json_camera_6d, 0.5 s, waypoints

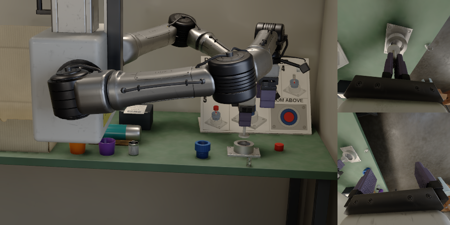R 268 -39 1564, -2 96 28, -5 28 -96, 94. L 257 33 1901, -2 96 29, -5 29 -96, 8. Camera 675, 2 -96 -28
{"right": {"position": [0.268, -0.039, 1.564], "rotation": [0.998, 0.036, -0.046, -0.055, 0.282, -0.958], "gripper": 0.094}, "left": {"position": [0.257, 0.033, 1.901], "rotation": [0.998, 0.036, -0.045, -0.053, 0.290, -0.956], "gripper": 0.008}}

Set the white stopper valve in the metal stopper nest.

{"right": {"position": [0.268, -0.039, 1.564], "rotation": [0.998, 0.036, -0.046, -0.055, 0.283, -0.958], "gripper": 0.094}, "left": {"position": [0.257, 0.044, 1.896], "rotation": [0.998, 0.035, -0.046, -0.054, 0.287, -0.956], "gripper": 0.000}}
